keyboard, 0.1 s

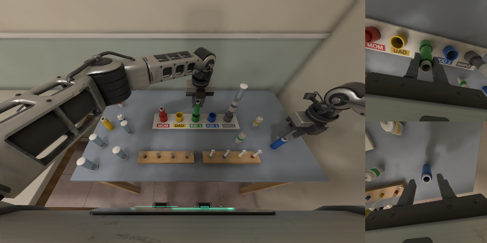R 426 428 240, -1 100 1, 100 1 0, 47. L 69 414 393, 0 100 1, 100 0 1, 27. Base. Head 0 54. Camera 537, 0 81 58, 100 0 0

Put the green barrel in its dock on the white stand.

R> f10 s2 L> f7 s1 x8
